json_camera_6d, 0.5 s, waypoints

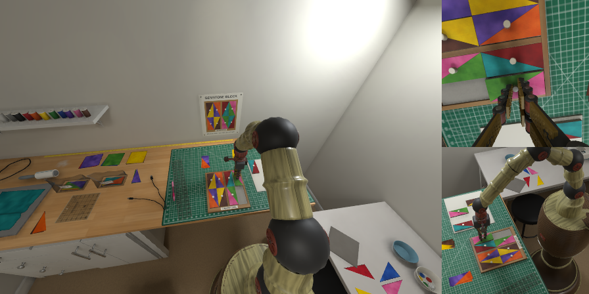R 111 193 984, 0 73 69, -2 -68 73, 10. Base. Camera 863, 0 -73 -69
{"arm": {"position": [0.111, 0.193, 0.984], "rotation": [-1.000, 0.015, -0.019, -0.024, -0.685, 0.728], "gripper": 0.010}, "base": [0.000, 0.000, 0.000]}

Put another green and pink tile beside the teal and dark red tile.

{"arm": {"position": [0.108, 0.196, 0.987], "rotation": [-1.000, 0.015, -0.019, -0.025, -0.686, 0.728], "gripper": 0.000}, "base": [0.001, 0.000, 0.000]}
